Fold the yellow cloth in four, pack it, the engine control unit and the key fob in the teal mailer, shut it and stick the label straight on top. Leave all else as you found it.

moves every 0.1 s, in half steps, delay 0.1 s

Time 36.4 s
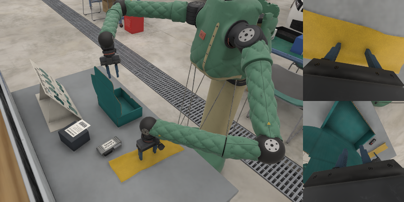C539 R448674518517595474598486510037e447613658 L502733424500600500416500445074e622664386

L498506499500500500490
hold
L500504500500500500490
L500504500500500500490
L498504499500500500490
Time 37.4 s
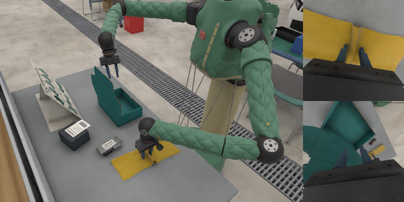C539 R448674518517595474598485510037e447613658 L500733423500600500416500445029e621664386

L498504499500500500490
L500504500500500500490
L500504500499500502491
L502504501499502502492
L502504501500502500495
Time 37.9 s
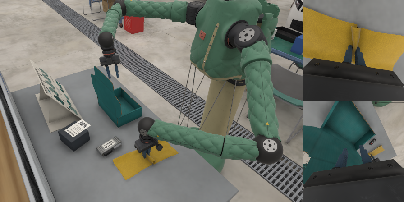C539 R448674518517595474598485510037e447613658 L499733423500600500416500445005e620665387

hold
hold
hold
R460482536495486504500 L488468492
R419466569491470506503 L474434481
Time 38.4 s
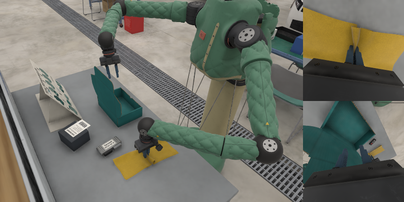C539 R448674518517595474598486511037e447613658 L499733423500600500416500446004e620665387

R398458587490462508500e520490558 L465410477
R402464582492462509500 L465412480500498500500e457480496
R399464575492464509500 L463418476
R397464571493464507500 L457420470
R395470570493464507500 L451428468
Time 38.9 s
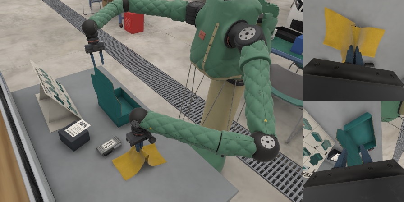C539 R421664539519594472590495544040e453610673 L489711416500600500417500445004e614659385

R400470562493466507500 L445430464
R437480542495478504500 L442434460
R480492516 L440436461
R503496502501500503500 L439436458
L442438460
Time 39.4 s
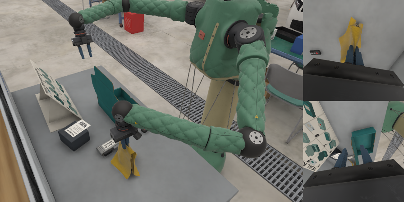C539 R404660549522594472579500561040e454610676 L475696407500600500416500445004e600654385

L464460474
L492488495
L521524511
L541546524
L553556532
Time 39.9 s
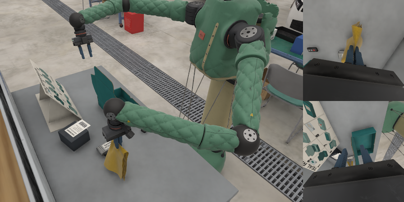C539 R404660549520594472580501560040e455610677 L470691403500600500416500445004e594652386

L555554536
L559546538e534516498
L564538541
L567530544
L567530544499500502500
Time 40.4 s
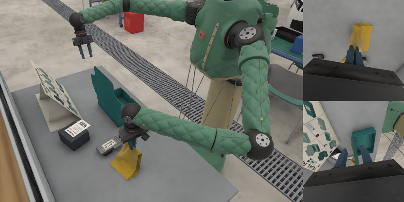C539 R404660549520594472580501560040e455610677 L483703412500600500416500445004e607656384

L562530540496500507500
L558534540495500508500
L552534534492500512500
L547538530491500513500
L545540529490500515500
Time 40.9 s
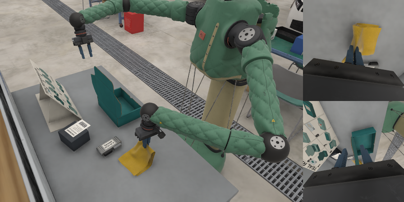C539 R404659549520594472580501560040e455610676 L499712422494600495417492445004e622657383

L544538528489500517500
L545540529489500517500
L547540530489502517500
L544538531489502517500
L539534528491500518500
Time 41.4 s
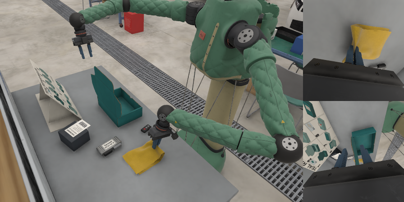C539 R404660549520594472580501560040e454610676 L512724431478596485419473448004e636659384

L527522517
L512508508498500503500
hold
hold
hold
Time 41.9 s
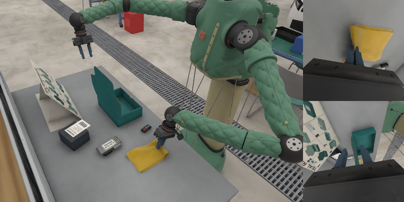C539 R404660549520594472580500560040e454610676 L516729433472594482421466449004e642659385

hold
L504498501
R504496501 L504500501
hold
R502498501
hold
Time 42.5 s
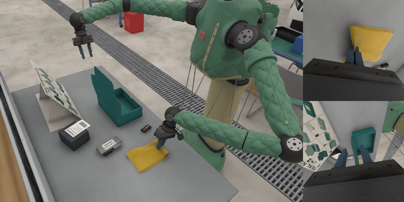C539 R404660549520594472580501560040e454610676 L516729433472594482421466449004e642659385

R502498501 L502498501
L502498501499500502526
L502496501
hold
hold
L502482501502500497500
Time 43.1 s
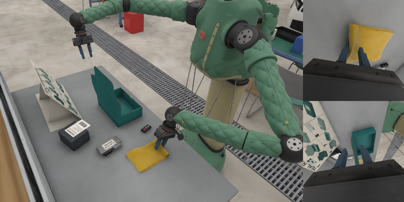C539 R404660549520594472580501560040e454610676 L516729433471594481421466449030e642659385

L503458502504500493500
L505450503509500487514
L507462504515500477500
L507476504521500468525
L507480507523500465500
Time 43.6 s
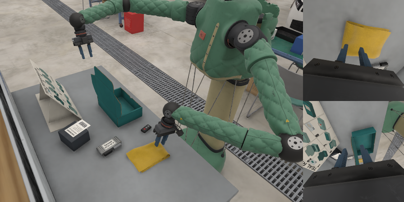C539 R404660549520594472580501560040e454610676 L517721434481597487418477447043e639657383

L507486507517500473500
L505492503509500487500
L503496502
hold
L502496501500500500500
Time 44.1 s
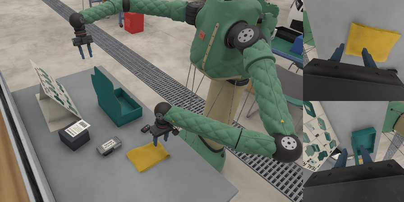C539 R404660549520594472580500560040e454610676 L518719435500600499416499445055e634657383

L503512499
L503538499e490514505
L504558501e490520508
L504562501
L506548499500500500500
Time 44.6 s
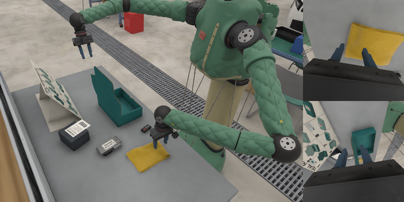C539 R404660549520594472580500560040e454611676 L518726435500600500416500445055e633659384

L504522501
L500502500500500500482
hold
L498498499500500500464
hold
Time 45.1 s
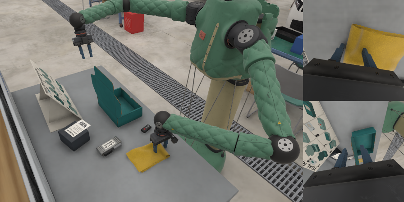C539 R404660549520594472580501560040e454610676 L518732434500600500416500446044e633661385

L499498497500500500490
L499498497500500500491
L498498499500500500493
L500498500500500500494
hold
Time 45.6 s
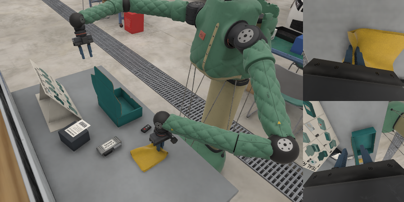C539 R404660549520594472580501560040e454611676 L517732434500600500416500446008e633661385

hold
L499460497500490500500
L496420495500482500500
L493398496500480500500
L495396497500480500500
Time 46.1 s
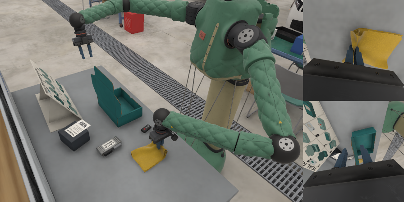C539 R404660549520594472580500560040e454610676 L517724433500600500420500440005e633659384

L495396497500480500500
L495402497500480500490
L490406501500478500500
L487418508500474500500
L481430519500468500500
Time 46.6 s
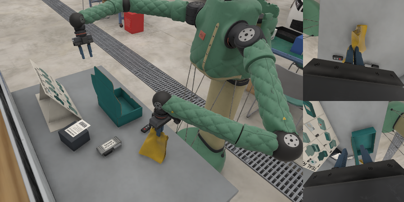C539 R404660549520594472580501560040e454610676 L515699432500600500432500426004e630652381

L477446528500462500500
L471458538500456500500e434518510
L467470548500450500500
L462482554500448500500e421524518
L459490559500446500500e419504512
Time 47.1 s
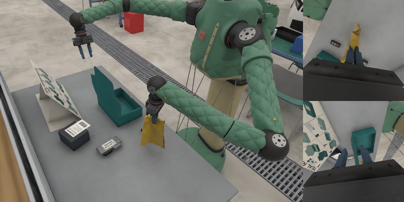C539 R404660549520594472580500560040e454610676 L508685440500600500463500407004e618654382

L457490563500444500500e415484507
L457490563502442501500e417486510
L458490561502444501500e420486513
L459492564502442501500e419494519
L457492563500444500500e419500522
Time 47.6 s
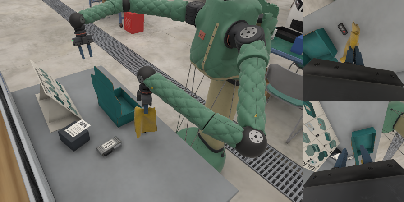C539 R404660549520594472580500560040e454610676 L496684456500600500513500401004e598652385

L458492561500446500500e418492523
L458492561502454501500e420496527
L456494564502462501500e419492529
L454500563500474500500e419484529
L454500563499486502500e421488534
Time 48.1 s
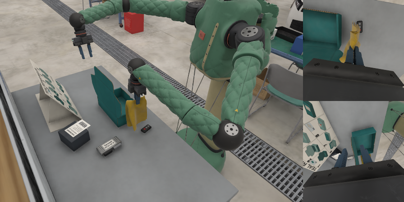C539 R404660549520594472580500560040e454610676 L484683473500600500555500416004e577650391

L453504565
L452504567502498501500
L453508565
L455510562
L456518560
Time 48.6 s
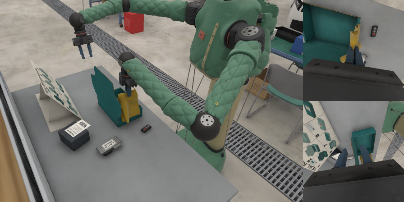C539 R404660550520594472580501560040e454610676 L471684490501600500560500420004e558650402

L459526557
L462536552
L466544549e457522548
L468550546499500502500e460520548
L470552543497500501500
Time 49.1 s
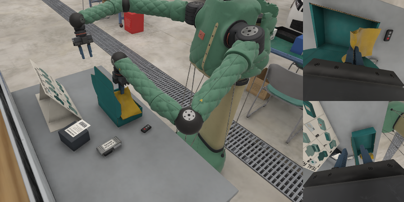C539 R404660550520594472580501560040e454610676 L460693505501600500560500420004e545655414

L473554537495498497500
L474556536492498495500
L479558529488500492500
L483560527485500490500
L485560523482500488500
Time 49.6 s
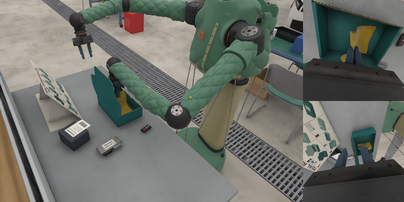C539 R404660550520594472580501560040e454610676 L452709515505600494560492421004e536660427

L486560522480500487500e451508568
L487562520481500485500e448494566
L488558518483500486500e444478564
L494534513488500492500e459476545
L498508503
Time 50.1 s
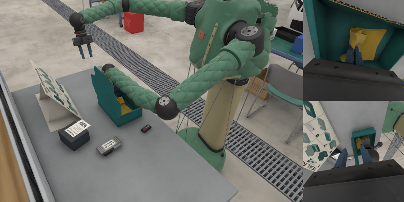C539 R404660550520594472580501560040e454610676 L448726521518596478558471423004e524660441

L504498498500500500500
hold
hold
hold
Re492516483 L493498510505500503500
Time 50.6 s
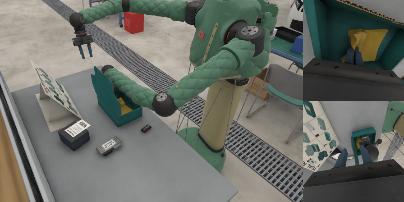C539 R404660549520594472580501560040e454610676 L447727522518595476557469424004e523658443

L488500518510500507500
L486500522511500509500
L486496522509500508500
L493500515507500504500
hold
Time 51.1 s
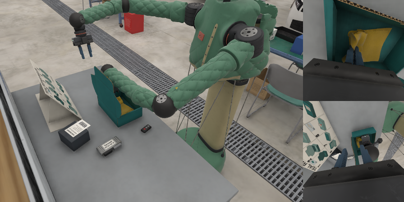C539 R404660549520594472580501560040e454611676 L444728526514597482558477422004e522661444

hold
hold
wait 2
L504498498
hold
hold
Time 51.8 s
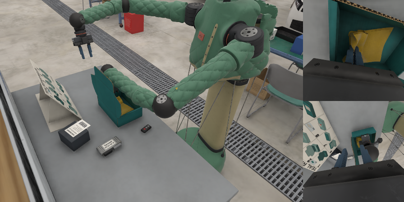C539 R404660549520594472580501560040e454611676 L443728527513598483559479422004e523661444

hold
L504496498499500502524
L505494496
hold
L504490498
L509458494502500501500
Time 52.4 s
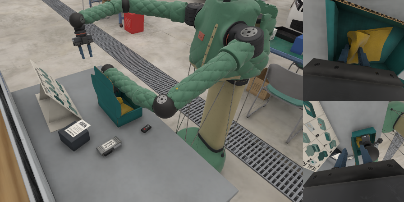C539 R404660549520594472580501560040e454611676 L444727526513598483559479422028e523661443

L515422488505500503507e500472478
L523402479512498508500e518470454
L534406474517498514506e536480437
L543418459519500515500e552490427
L551432447517500514504e562494423
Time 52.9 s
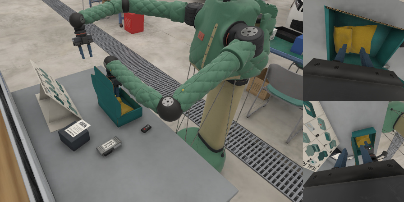C539 R404660549520594472580501560040e454611676 L449708522505600492560491421041e528655432

L558448428513498509500e570494421
L564466413507498504505e576494423
L567476400502498501500e581490424
L571482398500498500505e587488425
L571484394e588484431
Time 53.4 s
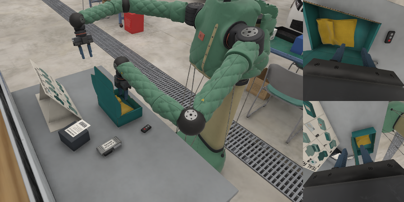C539 R404660549520594472580501560040e454611676 L464697500499600500561501421055e548652410

L570486393501498498506e594482432
L568490392501496498500
L564494394498496499508
L556500391498496499500
L545506386500496500510
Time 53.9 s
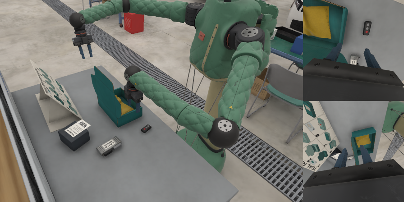C539 R404660549520594472580501560040e454611676 L481695472499600500563500423069e575647391

L523516384500496500500e572484470
L496524388500496500509
L461534403500496500500
L429540425500496500506
L404540445498496499500
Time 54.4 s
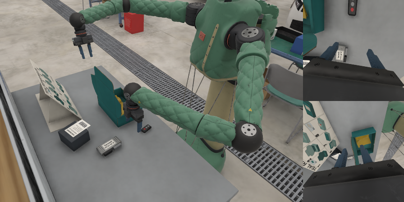C539 R404660549520594472580501560040e454611676 L480702444499600501566501425094e592644383

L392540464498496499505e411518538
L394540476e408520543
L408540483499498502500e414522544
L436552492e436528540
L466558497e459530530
